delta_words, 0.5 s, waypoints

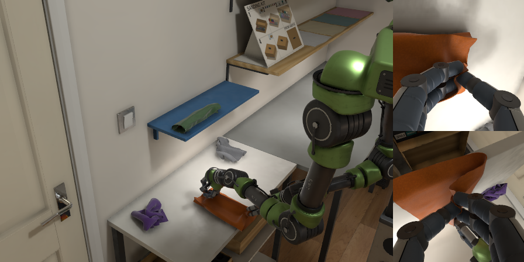R 232 1042 1181, -83 55 10, -39 -44 -80, 0, tips 0 -5 146, 12 3 147, -12 3 147. L 56 1038 1293, -25 89 39, -63 -45 63, 0, tips 0 5 146, 12 -3 147, -12 -5 148. Camera 1093, 1 50 87, 100 -1 0

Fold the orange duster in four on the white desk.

R right 22 down 29 away 28 cw 1t500513493i500489495m500490495 L right 22 down 29 away 30 tipnear 3 cw 4 tipleft 3t500487494i500510496m500512495
